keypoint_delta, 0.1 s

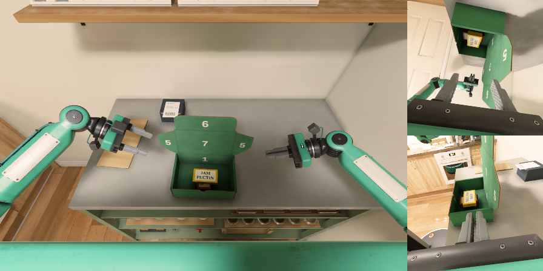R 238 562 355, -92 38 5, 4 -3 100, 6. L -194 501 360, 84 53 -4, 5 0 100, 62. Base. Head 0 52. Camera 1593, 0 78 62, 100 0 0

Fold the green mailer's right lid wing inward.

R500501521497495498498496507 L498498523512477498512476498 B500500500
